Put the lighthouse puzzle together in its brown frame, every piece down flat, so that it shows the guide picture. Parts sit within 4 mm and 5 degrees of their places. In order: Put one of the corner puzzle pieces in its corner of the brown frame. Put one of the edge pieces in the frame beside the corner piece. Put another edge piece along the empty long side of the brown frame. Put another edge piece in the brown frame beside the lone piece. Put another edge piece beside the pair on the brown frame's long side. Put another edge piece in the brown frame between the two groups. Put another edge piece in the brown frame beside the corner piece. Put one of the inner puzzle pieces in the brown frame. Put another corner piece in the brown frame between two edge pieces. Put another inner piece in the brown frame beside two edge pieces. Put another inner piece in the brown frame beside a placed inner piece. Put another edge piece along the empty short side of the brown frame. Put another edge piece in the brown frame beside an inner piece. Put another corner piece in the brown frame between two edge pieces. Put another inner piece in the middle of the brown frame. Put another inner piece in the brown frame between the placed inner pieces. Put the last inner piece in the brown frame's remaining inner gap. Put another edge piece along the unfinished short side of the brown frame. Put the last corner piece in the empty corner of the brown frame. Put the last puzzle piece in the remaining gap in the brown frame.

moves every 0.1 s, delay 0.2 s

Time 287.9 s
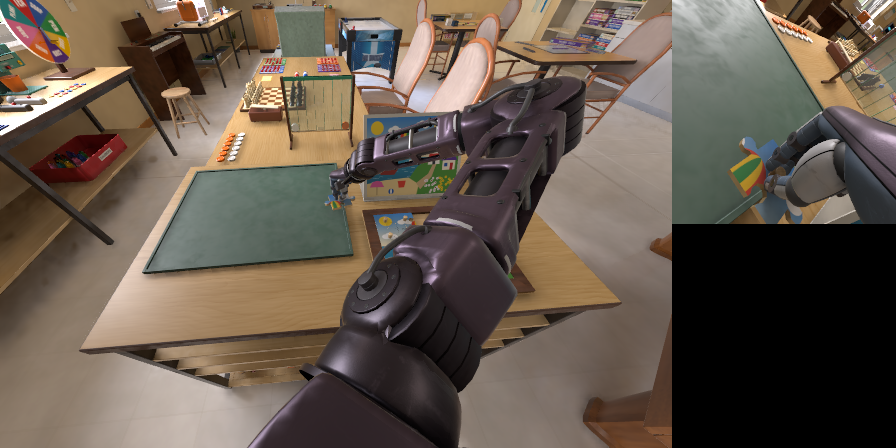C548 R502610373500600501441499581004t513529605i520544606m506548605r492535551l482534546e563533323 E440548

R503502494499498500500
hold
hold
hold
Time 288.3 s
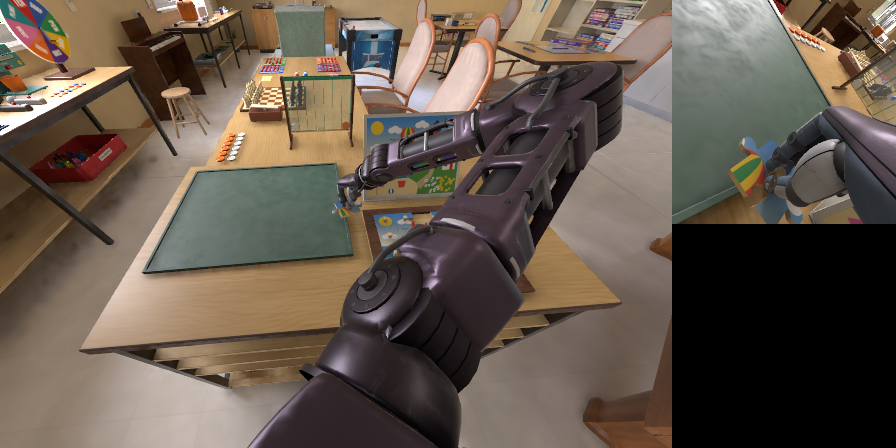C548 R506611368500600500435500576004t513529605i520544606m506548605r492535551l482534546e566529318 E440548

hold
R498500500
R498501500
hold
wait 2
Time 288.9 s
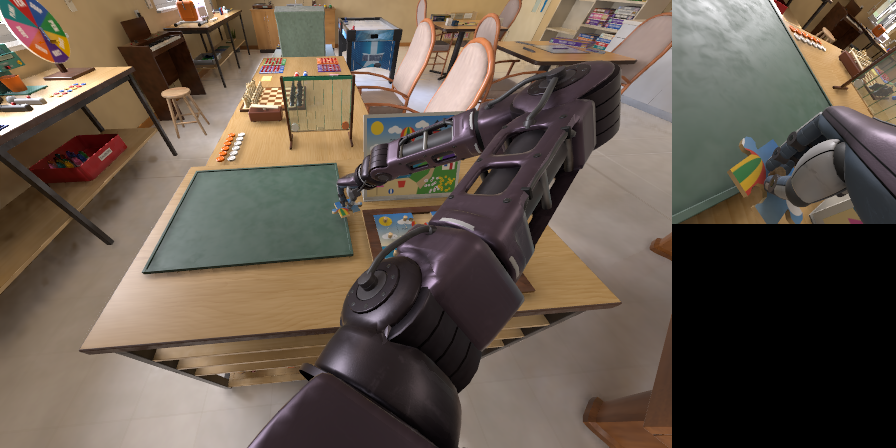C548 R506611368500600500435500576004t513529605i520544606m506548605r492535551l482534546e566529319 E440548

B499499497
B494495486
B487489468
B480484452
B475481442
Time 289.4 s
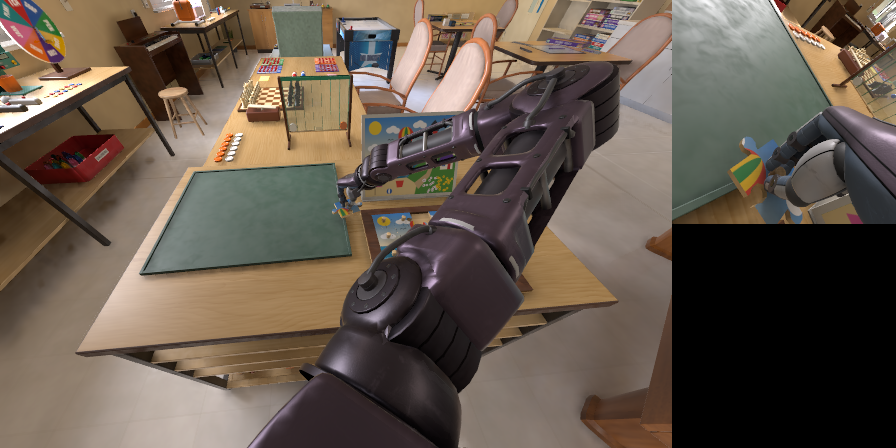C548 R506611368500600500435500576004t513529605i520544606m506548605r492535551l482534546e567529319 E440548

B474481440
B477482445
B482486456
Ri500498499m499496498r500500499 B489491473
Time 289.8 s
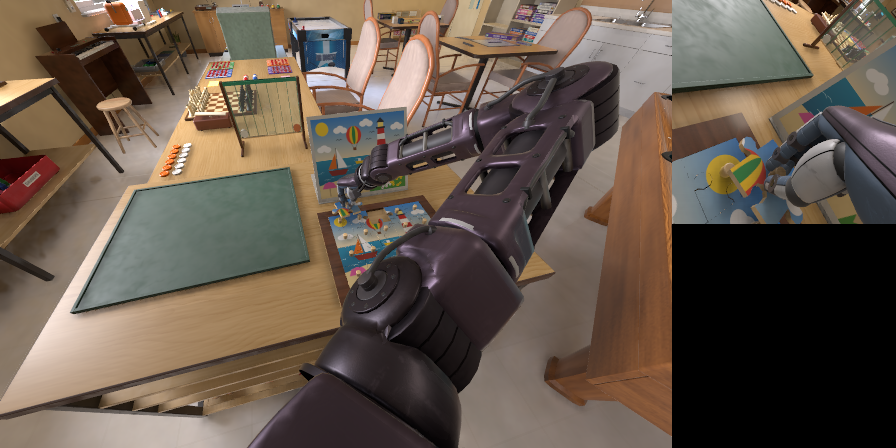C548 R506611368500600499435500576004t513529605i520544606m506548605r492535551l482534546e566529318 E440548

hold
hold
hold
hold
